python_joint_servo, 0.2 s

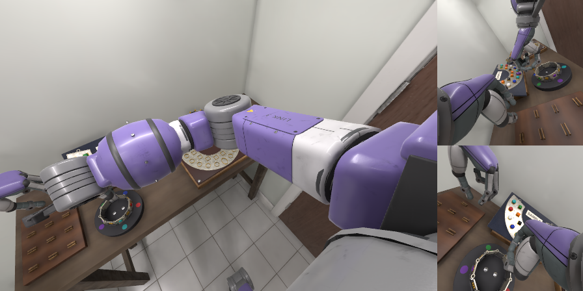R joints 91 8 -89 97 32 -91 88, 469 97 53, -7 -1 -100, 100 0 -7, 0, tips 18 39 106, 19 52 108, 6 43 74, -10 40 66. L joints 83 58 -68 78 121 -56 -72, 538 245 74, 7 -19 -98, -31 93 -20, 16, tips 15 -31 124, 24 -61 125, 6 -62 125, -10 -40 66. Torso joints 431. Base. Head -34 52. Camera 149 -42 507, 51 -34 -79, -56 -83 0
right.servo_j([1.586, 0.133, -1.550, 1.699, 0.560, -1.581, 1.543])
right.gripper.move(0.000)
right.move_thumb(0.018, 0.039, 0.106)
right.move_index(0.019, 0.052, 0.108)
right.move_middle(0.006, 0.043, 0.074)
right.move_ring(-0.010, 0.040, 0.066)
left.servo_j([1.453, 1.010, -1.192, 1.355, 2.114, -0.983, -1.255])
left.gripper.move(0.016)
left.move_thumb(0.015, -0.031, 0.124)
left.move_index(0.024, -0.061, 0.125)
left.move_middle(0.006, -0.062, 0.125)
left.move_ring(-0.010, -0.040, 0.066)
torso.move(0.431)
base.move(0.000, 0.000, 0.000)
head.move(-0.590, 0.903)

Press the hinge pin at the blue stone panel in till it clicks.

right.servo_j([1.580, 0.140, -1.548, 1.701, 0.557, -1.568, 1.545])
right.move_thumb(0.018, 0.043, 0.106)
right.move_index(0.019, 0.051, 0.108)
left.move_index(0.024, -0.062, 0.126)
